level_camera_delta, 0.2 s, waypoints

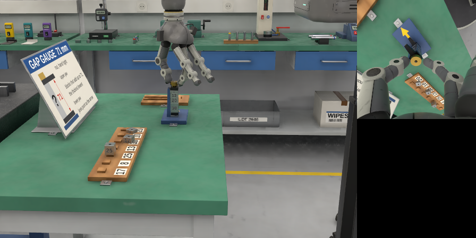R -15 309 1428, 0 100 0, 70 0 -71, 30, tips 0 -28 176, 30 123 159, 0 25 178, -30 124 157. Base. Camera 1298, 0 30 95, 100 1 0

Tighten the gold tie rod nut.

R500502500500447500499t500500500i500502498m500500500r500500499 B500500500
